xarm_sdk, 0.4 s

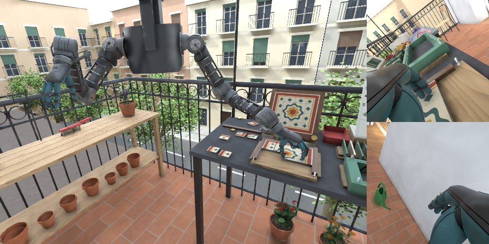R 557 -244 375, 0 0 -100, 100 0 0, 96, tips 15 -12 123, 21 106 124, 4 106 125, -13 107 122. L 413 701 37, 9 18 -98, -48 -85 -21, 64, tips 15 -6 124, 24 -86 126, 7 -85 125, -10 -40 66. Base. Camera 1209 273 533, -93 -10 -36, -8 99 -6
right.set_servo_cartesian([556.5, -243.8, 374.9, -180.0, 0.0, 90.0])
right.set_gripper_position(850)
right.move_thumb(15.0, -12.0, 123.1)
right.move_index(21.1, 105.6, 124.2)
right.move_middle(4.0, 106.3, 125.3)
right.move_ring(-12.5, 106.7, 121.6)
left.set_servo_cartesian([413.0, 700.6, 37.2, -168.0, 0.4, -29.0])
left.set_gripper_position(569)
left.move_thumb(14.7, -6.3, 124.4)
left.move_index(23.8, -85.6, 125.6)
left.move_middle(6.7, -85.5, 125.4)
left.move_ring(-9.8, -40.1, 65.9)
base.move(0.0, 0.0, 0.0)

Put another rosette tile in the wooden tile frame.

right.set_servo_cartesian([556.6, -243.5, 374.9, -180.0, 0.0, 90.0])
left.set_servo_cartesian([407.9, 680.7, 60.2, -169.0, 0.5, -26.0])
left.set_gripper_position(531)
left.move_thumb(14.7, -11.1, 124.4)
left.move_index(23.7, -86.2, 125.6)
left.move_middle(6.6, -86.1, 125.4)
left.move_ring(-9.8, -40.1, 66.0)
